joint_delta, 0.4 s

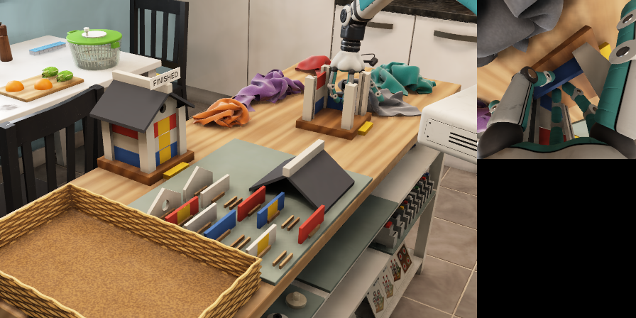R joints 23 67 58 8 62 -136, 682 -236 64, -7 16 -98, -31 94 17, 20, tips 0 -18 146, 111 -36 131, 11 14 146, -11 15 146, -109 -36 132. Torso joints 807. Base. Camera -343 1144 696, 66 -60 -45, -67 -74 1

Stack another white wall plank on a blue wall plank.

R501480510499510501499t500500500i501499498m500500500r500500500l497499497 B500500500
